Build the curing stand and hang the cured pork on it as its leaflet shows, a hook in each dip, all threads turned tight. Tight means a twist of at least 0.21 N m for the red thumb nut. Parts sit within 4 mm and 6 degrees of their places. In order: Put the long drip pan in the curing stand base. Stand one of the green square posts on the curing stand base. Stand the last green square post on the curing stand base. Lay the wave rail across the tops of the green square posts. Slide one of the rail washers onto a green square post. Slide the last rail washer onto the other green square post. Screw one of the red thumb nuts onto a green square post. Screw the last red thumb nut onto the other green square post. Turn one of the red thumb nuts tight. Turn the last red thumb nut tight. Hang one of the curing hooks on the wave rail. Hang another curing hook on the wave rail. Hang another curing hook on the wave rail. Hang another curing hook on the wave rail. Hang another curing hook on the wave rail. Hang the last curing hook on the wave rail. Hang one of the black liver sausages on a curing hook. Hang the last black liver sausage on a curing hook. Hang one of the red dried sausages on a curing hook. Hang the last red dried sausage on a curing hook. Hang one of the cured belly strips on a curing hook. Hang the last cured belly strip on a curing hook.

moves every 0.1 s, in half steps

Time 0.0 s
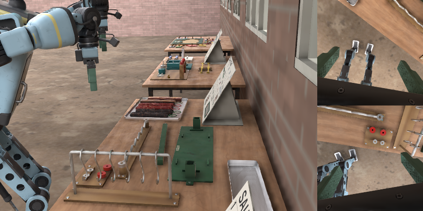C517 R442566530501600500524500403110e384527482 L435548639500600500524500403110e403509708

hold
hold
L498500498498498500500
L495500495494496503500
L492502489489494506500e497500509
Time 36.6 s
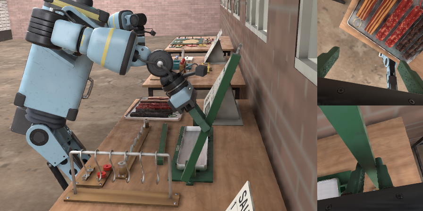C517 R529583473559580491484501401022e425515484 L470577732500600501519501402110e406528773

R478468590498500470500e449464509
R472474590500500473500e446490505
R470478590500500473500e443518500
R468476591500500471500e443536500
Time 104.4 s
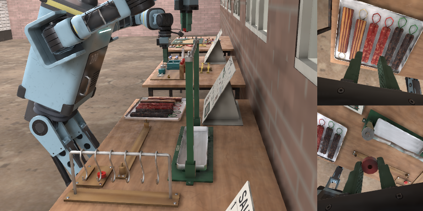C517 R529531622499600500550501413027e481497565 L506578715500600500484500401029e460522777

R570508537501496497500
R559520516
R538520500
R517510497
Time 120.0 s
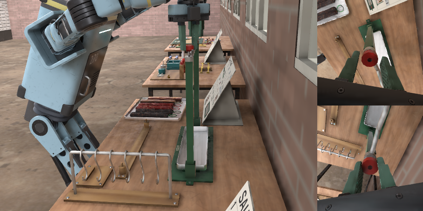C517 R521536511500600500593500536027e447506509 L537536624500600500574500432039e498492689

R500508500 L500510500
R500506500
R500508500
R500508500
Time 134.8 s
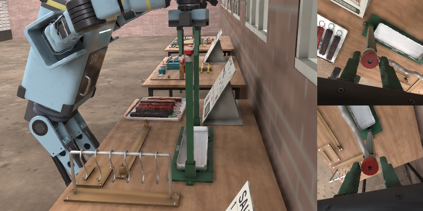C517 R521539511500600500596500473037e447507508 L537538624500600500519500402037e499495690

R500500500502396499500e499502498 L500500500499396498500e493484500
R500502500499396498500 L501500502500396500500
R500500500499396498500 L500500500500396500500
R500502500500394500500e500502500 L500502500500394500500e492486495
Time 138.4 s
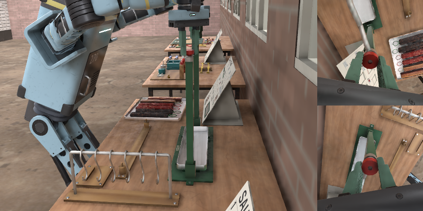C517 R521540511500600499404500472027e446504508 L537538624500600499432501574027e502503690

R500500500500606500500 L500500500500606500500e502504499
R501500502500606500500 L498500501500606500500
R501500502502606499500 L500500500500606500500
R500500500502606499500 L500500500500606500500
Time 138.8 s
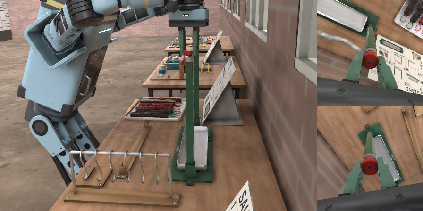C517 R521540511500600499413500549027e446502509 L537538624500600499505501600027e503505690

R500500500500604500500 L499500498500604500500e501500497
R500500500500598500500 L500500500500598500500
R500500500500562500500e497492502 L500500500500562500500
R500500500500522500500 L500500500500522500500
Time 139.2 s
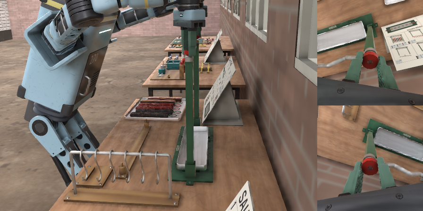C517 R521540511500600499460500592027e445502509 L537538624500600499564501576027e503505690

hold
hold
R500500500500500500510 L500500500500500500510
hold
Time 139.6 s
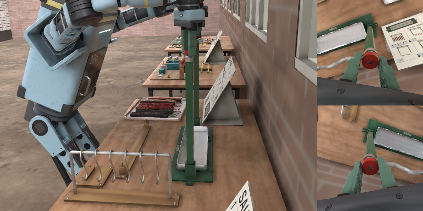C517 R521540511500600499462500592036e445501509 L537538624500600499566501575037e503505690

hold
hold
R500500500500492500500 L500500500500492500500
R500500500502456499500 L500500500500456500500
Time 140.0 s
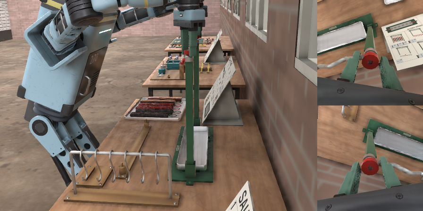C517 R521540511500600499456500590037e445502509 L537538624500600499561501579037e503505690

R500500500502418499500 L500500500500418500500
R500502500500398500500 L500500500500398500500e498492501
R500500500500396500500 L500500500502394499500
R500500500500394500500e500502500 L500500500502394499500
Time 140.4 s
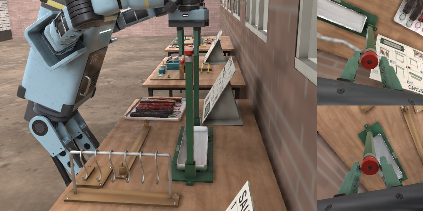C517 R521540511500600500407500537037e446504509 L537538624500600500491500600037e503504690

R500500500500394500500 L500500500499396498500
R500500500499394498500 L500500500499394498500e498488504
R500502500500396500500 L500500500500394500500
R500498500500396500500e500502500 L500498500500396500500
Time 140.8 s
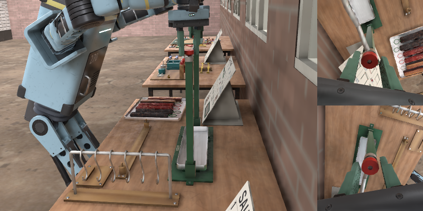C517 R521540511500600500408500460037e446504508 L537538624500600499423501564037e502502690

R500502500500394500500 L502502499500396500500
R500498500500394500500 L500500500499394498500e497490502
R500500500500396500500 L500498500499394498500
R500500500500396500500e500500500 L501498502500396500500e494486499
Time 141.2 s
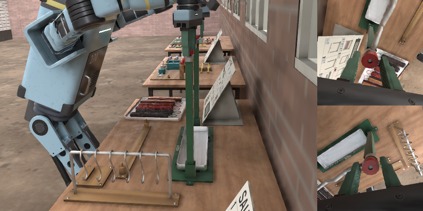C517 R521540511500600500463500407037e446505508 L537538624501600499400500491037e502501691

R500502500500394500500 L500502500500396500500
R500498500500394500500 L499500498500394500500
R500500500500396500500e500502500 L500500500500394500500e494486499
R500500500500394500500 L500500500500394500500
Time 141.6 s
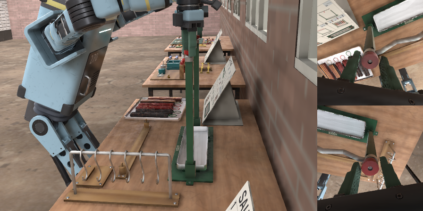C517 R521540511500600500540500408037e446506508 L537538624500600500436500423037e501498690

R500498500500394500500 L500498500499396498500
R500502500500394500500 L500500500499396498500e496488500
R500502500500396500500e500500500 L501500502500396500500
R500500500500396500500 L498500501500394500500
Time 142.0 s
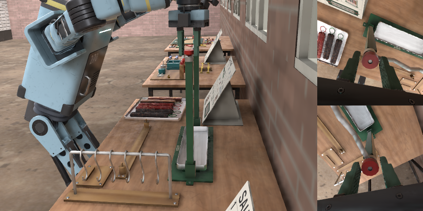C517 R521540511500600500589500455037e447507508 L537538624500600499499499400037e500496690

R500498500500394500500 L500500500500394500500e493488500
R500498500502394499500 L500500500499396498500
R500500500502396499500e499502498 L500500500500396500500e491482496
R499502498499396498500 L500500500500396500500
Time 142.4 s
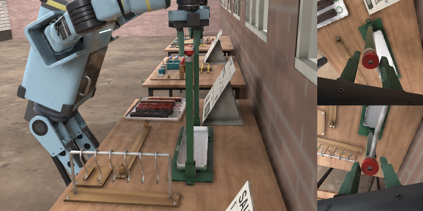C517 R521540511500600500592500540037e447508508 L537538624500600500576500436037e498493690

R500500500499394498500 L500498500499394498500
R500500500500394500500e503502501 L500500500499394498500
R501500502500402500500 L501500502500402500500
R500500500500438500500 L500500500500438500500
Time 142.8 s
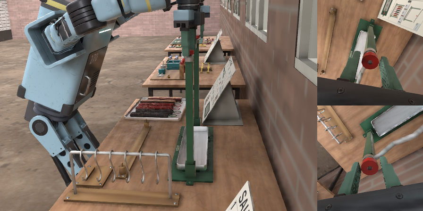C517 R521540512500600500542500591037e447508508 L537538624500600499600500503037e497490689

R500502500500478500500
hold
R500500500500500500463 L500500500500500500463
hold
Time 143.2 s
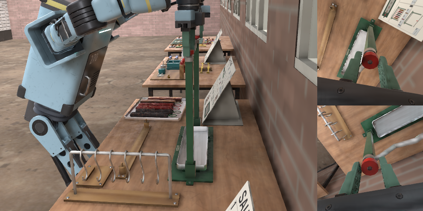C517 R521540511500600500538500593028e447508508 L537538624500600499600500507027e497490689

hold
hold
R500500500500508500500 L500500500500508500500
R500500500500544500500 L500500500500544500500e500500500
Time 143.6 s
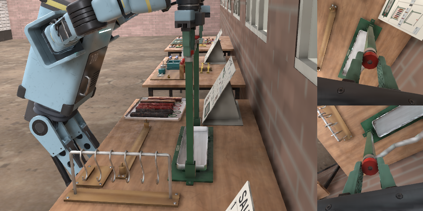C517 R521540511500600500543500590027e447508508 L537538624500600499600500501027e497490689

R500500500500584500500e496492500 L500500500501584502500
R500500500500602500500 L500500500501602502500
R500500500500604500500 L500500500500604500500
R500500500500604500500 L498500501501604502500e507514503
